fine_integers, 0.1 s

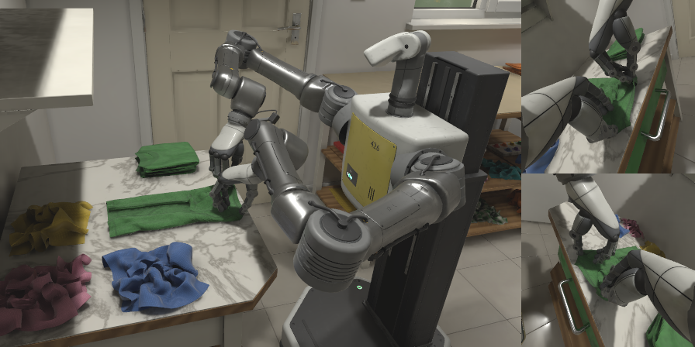R 459 -122 847, -3 0 -100, 81 59 -2, 0, tips 19 49 132, 25 58 135, 7 57 135, -11 54 131. L 474 -20 828, 8 -7 -99, -76 64 -11, 29, tips 15 -28 134, 25 -73 135, 6 -74 135, -12 -74 131. Base. Camera 742 901 1457, -30 -82 -49, -95 31 5
45923,-12224,84669,-14171,-27711,176,0,1853,4949,13221,2546,5842,13504,661,5720,13485,-1101,5373,13133,47381,-1974,82818,-12991,28081,-1551,2923,1486,-2810,13424,2483,-7343,13541,626,-7364,13531,-1156,-7441,13087,0,0,0

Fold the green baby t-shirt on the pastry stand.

45917,-12234,84666,-14170,-27711,180,0,1860,5933,12815,2307,4974,13162,644,5409,13349,-1103,5436,13132,47364,-2028,82577,-12991,28081,-1547,2957,1465,-2755,13425,2482,-7376,13540,623,-7372,13528,-1153,-7448,13083,-3,6,-3
